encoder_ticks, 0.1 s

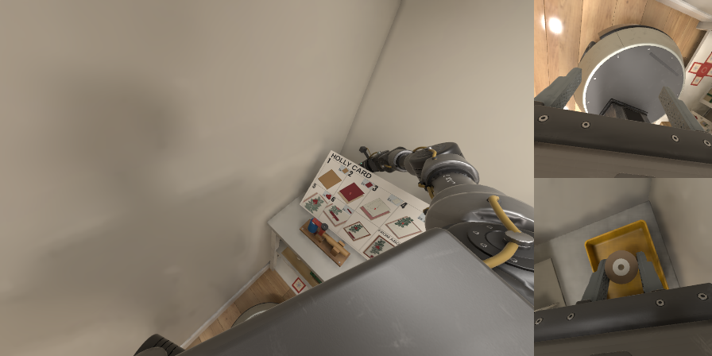R joints 62 58 -117 39 -5 30 -88, 567 -680 869, 53 12 -84, 22 -98 0, 38. L joints 17 -9 137 44 13 -39 -121, 114 251 503, 11 -23 -97, 36 -90 26, 110. Torso joints 877. Head -22 49. Camera 123 -29 1571, 61 -25 -75, -37 -93 0
2748,2704,719,2491,1996,2385,1045,38,2245,1945,3612,2551,2196,1606,671,110,877,1800,2601

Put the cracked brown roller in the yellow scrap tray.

2747,2702,719,2488,1996,2387,1046,56,2244,1945,3612,2551,2196,1606,671,110,877,1800,2601
